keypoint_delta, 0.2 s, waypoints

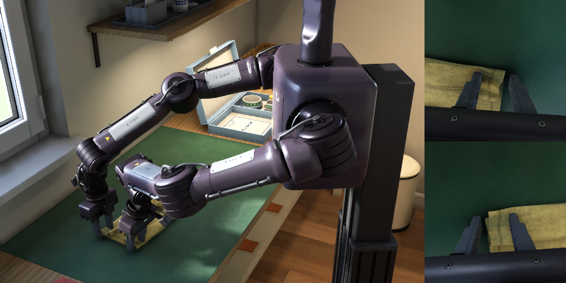R -344 937 1248, 3 100 6, 54 -7 84, 37. L -241 936 1183, -16 97 17, -54 6 -84, 38. Base. Camera 954, -1 46 89, 100 2 0

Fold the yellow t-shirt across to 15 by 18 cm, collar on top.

R499502500500500499500500500 L500503500 B500500500
